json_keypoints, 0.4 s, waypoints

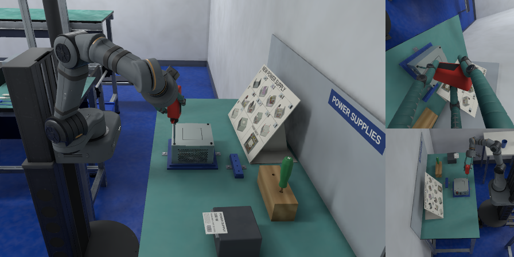R 386 -95 256, 20 78 -59, -37 62 70, 59. Base. Camera 400 -1067 688, 5 87 -48, 100 -4 3
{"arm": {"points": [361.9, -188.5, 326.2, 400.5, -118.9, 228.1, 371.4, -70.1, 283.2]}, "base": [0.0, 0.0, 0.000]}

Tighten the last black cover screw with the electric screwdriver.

{"arm": {"points": [368.0, -189.4, 348.4, 403.7, -115.4, 254.2, 377.3, -73.3, 303.1]}, "base": [-0.1, 0.0, 0.000]}
